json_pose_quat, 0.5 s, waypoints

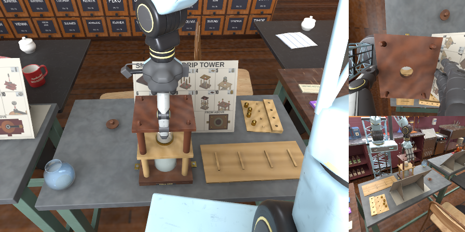R 450 258 294, 0 1 -100, 99 17 0, 138, tips 0 -83 177, 30 95 176, 0 79 179, -30 95 176. Camera -33 167 765, 70 9 -71, 13 -99 1
{"arm": {"position": [0.450, 0.258, 0.294], "rotation": [0.004, -0.645, -0.765, -0.001], "gripper": 0.138, "thumb": [0.000, -0.083, 0.177], "index": [0.030, 0.095, 0.176], "middle": [0.000, 0.079, 0.179], "ring": [-0.030, 0.095, 0.176]}}

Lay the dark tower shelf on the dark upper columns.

{"arm": {"position": [0.450, 0.257, 0.294], "rotation": [0.005, -0.645, -0.764, 0.000], "gripper": 0.152, "thumb": [0.000, -0.090, 0.176], "index": [0.030, 0.109, 0.169], "middle": [0.000, 0.087, 0.179], "ring": [-0.030, 0.108, 0.169]}}
